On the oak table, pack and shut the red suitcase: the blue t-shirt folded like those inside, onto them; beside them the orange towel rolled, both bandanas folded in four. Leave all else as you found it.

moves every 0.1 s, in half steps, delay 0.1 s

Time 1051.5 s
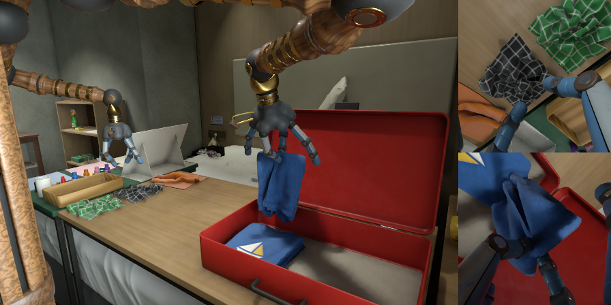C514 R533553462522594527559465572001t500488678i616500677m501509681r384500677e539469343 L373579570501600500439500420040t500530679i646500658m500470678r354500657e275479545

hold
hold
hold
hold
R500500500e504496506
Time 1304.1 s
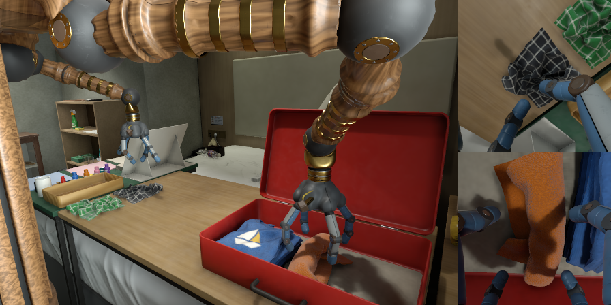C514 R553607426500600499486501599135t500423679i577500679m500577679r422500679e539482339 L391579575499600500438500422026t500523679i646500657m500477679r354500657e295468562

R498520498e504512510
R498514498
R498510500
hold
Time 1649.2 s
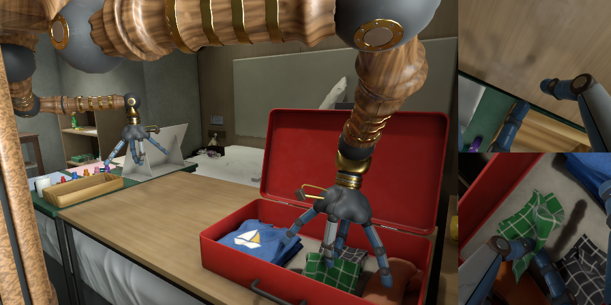C514 R553603402478596485561526575002t500488677i629500670m500509676r371500670e536477332 L388584587500600500559500419031t500525679i646500658m500475679r354500658e289511553

Rt500485502i515500489m500518503r483500487
Rt500493501m500510502
Ri505500496
hold
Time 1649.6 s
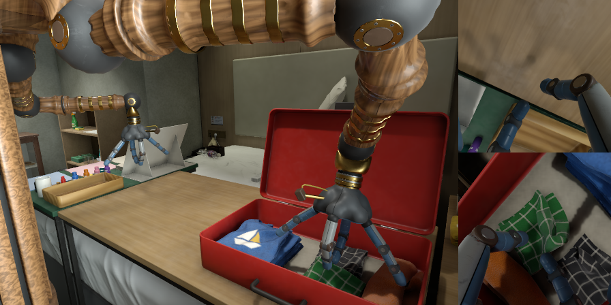C514 R553603402478596485561526575033t500474679i644500659m500526679r355500658e536477332 L388584587500600500559500419031t500525679i646500658m500475679r354500658e289511553

hold
Ri501500499
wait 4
R498494500500500498500
R498488502
R500478502502500496500
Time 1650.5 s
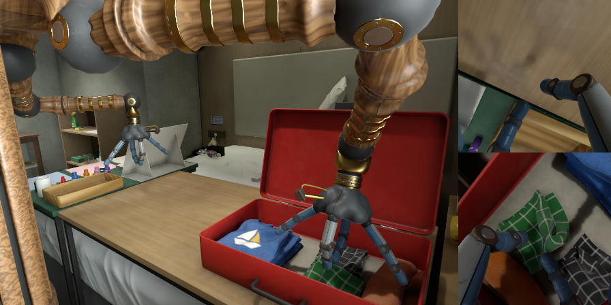C514 R553603402479596485561526575033t500474679i646500657m500526679r354500657e536477331 L388584587500600500559500419031t500525679i646500658m500475679r354500658e289511553

R500472504504500496500e498478496
R500466504504498496500
R500464504502498494500
R498464502504500490500
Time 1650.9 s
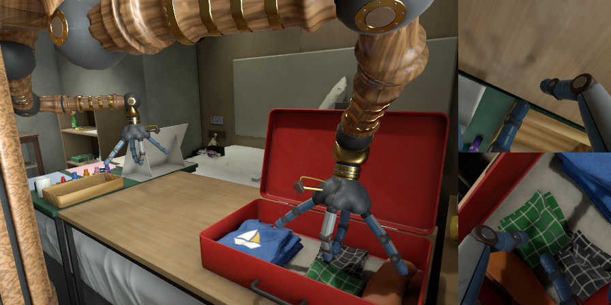C514 R554596403482597487561522576033t500474679i646500657m500526679r354500657e535471329 L388584587500600500559500419031t500525679i646500658m500475679r354500658e289510552

R498460500509500488500
R498460498511500488500 L498498498
R496462498511500486500e477468469
R498464498511500486500e479470475
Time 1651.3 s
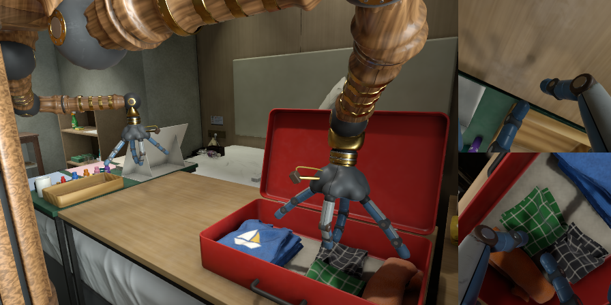C514 R554588403490599493563512577033t500474679i646500657m500526679r354500657e530464323 L388584587500600500559500419031t500525679i646500658m500475679r354500658e289510553

R496468500511500488500
R498476500508500490500
R498484498506500492500
hold
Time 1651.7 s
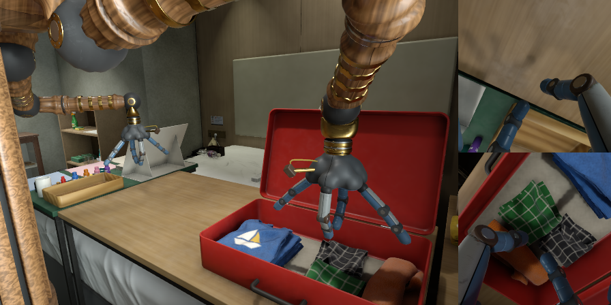C514 R554582404499600499563501577033t500474679i646500657m500526679r354500657e526460317 L388584587500600500559500419031t500525679i646500658m500475679r354500658e289510553

hold
hold
hold
Rt500501500i500500501r500500501
Rt500510499i492501507m500501503r507500506
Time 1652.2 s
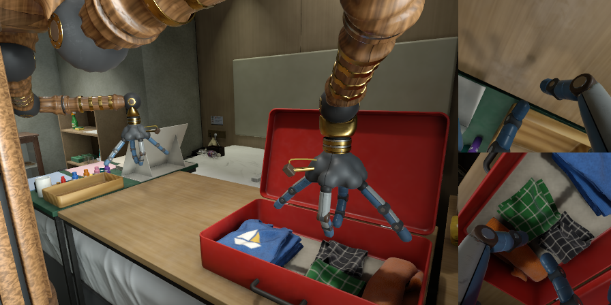C514 R554582404500600500563500577032t500474679i646500657m500526679r354500657e525460317 L388584587500600500559500419031t500525679i646500658m500475679r354500658e289510553

Rt500528495i453502528m499499504r550502529
Rt500543487i415504533m499505509r586503533
R498498500t500541483i405504522m499512509r595503522
Rt500524488i435503507m499503505r563502506
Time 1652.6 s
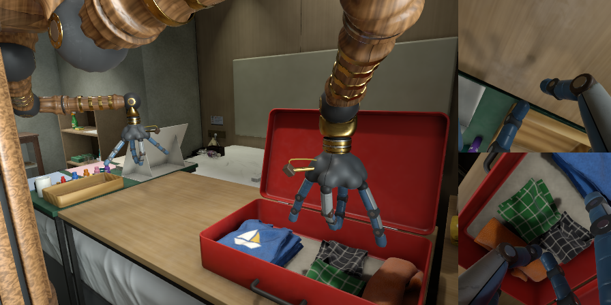C514 R554582404500600500563500577000t500517668i570504692m499534689r431503692e525460317 L388584587500600500559500419031t500525679i646500658m500475679r354500658e289510553

Rt500510493
Rt500505496i484501498r514500498
Rt500499500i488499495m500488494r511499495
Rt500490507i489497481m501491482r514498482
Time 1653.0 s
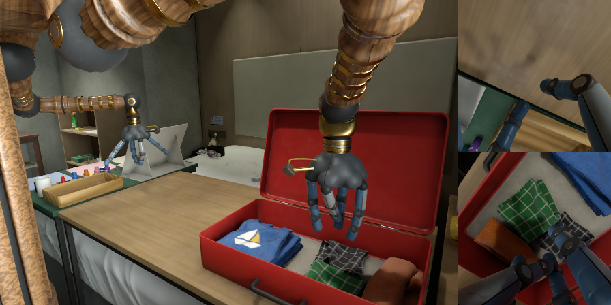C514 R554582404500600500563500577000t500525663i533505690m499532689r466503689e525460317 L388584587500600500559500419031t500525679i646500658m500475679r354500658e289510553

Rt500485511i496496459m501496460r509497460
Rt500478515i504496451m501506450r495498451
Rt500481512i511498467m501504458r488499464
Rt500487507m500504478r488499484
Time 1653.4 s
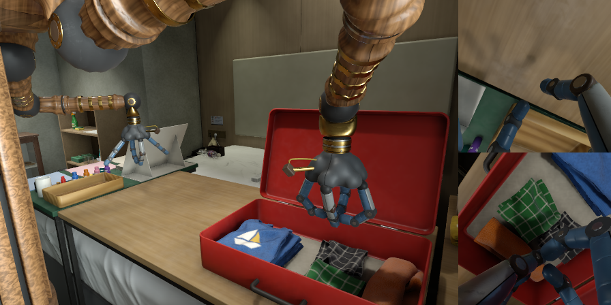C514 R554582404500600500563500577007t500505676i528500638m500531638r472501637e525460317 L388584587500600500559500419031t500525679i646500658m500475679r354500658e289510553

Ri506500497m500503494r494499495
Ri503500496m500501498r497500498
hold
R498498498500504500500
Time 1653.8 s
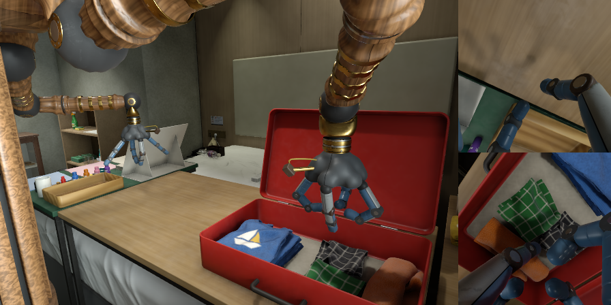C514 R554582404500600500563500577015t500500679i534500633m500534632r466500632e525460317 L388584587500600500559500419031t500525679i646500658m500475679r354500658e289510553

R498500498500508500500
R498502500500514500500
R498504500500520500500
R500508502500524500500
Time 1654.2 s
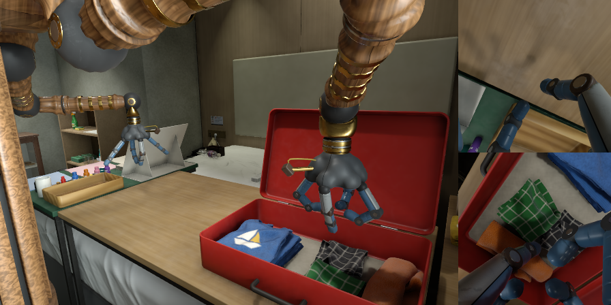C514 R554582404500600500571500570015t500500679i534500632m500534632r466500632e525461317 L388584587500600500559500419031t500525679i646500658m500475679r354500658e289510553

R500514502500526500500
R498520504500526500500e510516510
R498522504500528498500e510516510
R498524504500528498500e510520510
